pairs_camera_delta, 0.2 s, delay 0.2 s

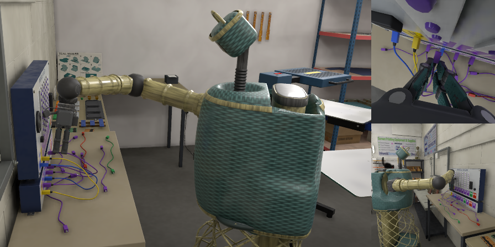R -472 95 1393, -15 99 3, -27 -7 96, 12. Base. Camera 694, 5 -95 -30

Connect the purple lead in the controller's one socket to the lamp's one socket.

position x=-12 y=+0 z=-3 rotation rx=+0.2 ry=-0.1 rz=+0.4 grip=-12 | base forward=+0 left=+0 turn_left=+0.0
